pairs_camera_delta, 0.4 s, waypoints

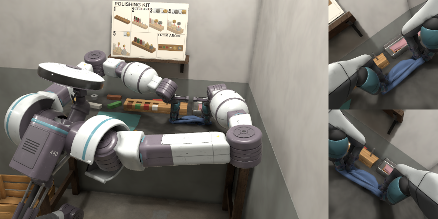R 221 51 1643, -3 85 53, 4 -53 85, 0, tips 20 50 153, 33 65 156, 6 59 153. L 55 38 1662, 0 85 53, -20 51 -83, 0, tips 20 -47 155, 32 -63 155, 5 -63 154. Base. Camera 1582, 3 -90 -43

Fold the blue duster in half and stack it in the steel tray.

R: position x=+0 y=+2 z=-1 rotation rx=-0.3 ry=+0.0 rz=+0.0 thumb thumb_x=+4 thumb_y=+21 thumb_z=-8 index index_x=-3 index_y=-18 index_z=-8 middle middle_x=+0 middle_y=-4 middle_z=-2 | L: position x=+0 y=+4 z=+0 rotation rx=-0.5 ry=-0.1 rz=+0.2 thumb thumb_x=+4 thumb_y=-28 thumb_z=-10 index index_x=-3 index_y=+16 index_z=-7 middle middle_x=+1 middle_y=+7 middle_z=-3 | base forward=+0 left=+0 turn_left=+0.0
